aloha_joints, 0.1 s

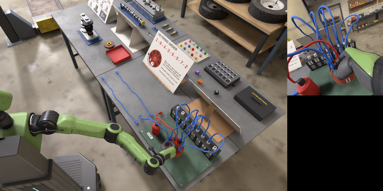R joints 159 110 55 -98 -23, -74 -789 958, 78 -11 -61, -13 -99 2, 0, tips 18 40 122, 17 65 125, 6 46 62, -11 43 56. Torso joints 598. Base. Camera -529 -569 2113, 58 -10 -81, -17 -99 0
[2.769, 1.918, 0.960, -1.717, -0.395, 0.00, 0.018, 0.040, 0.122, 0.017, 0.065, 0.125, 0.006, 0.046, 0.062, -0.011, 0.043, 0.056, 0.598, 0.000, 0.000, 0.000]

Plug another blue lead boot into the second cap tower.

[2.770, 1.928, 0.958, -1.720, -0.398, 0.00, 0.021, 0.071, 0.103, 0.024, 0.022, 0.103, 0.006, 0.046, 0.062, -0.011, 0.043, 0.056, 0.597, 0.000, 0.000, 0.000]
